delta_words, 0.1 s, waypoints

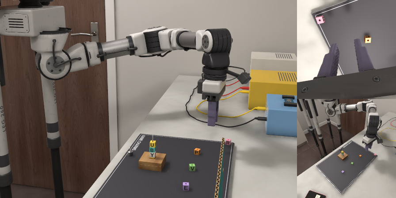R 182 380 1042, 0 100 -1, -33 -1 -94, 28. Camera 482, 0 29 96, 100 0 0

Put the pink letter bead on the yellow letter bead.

R right 47 down 35 away 28 cw 1
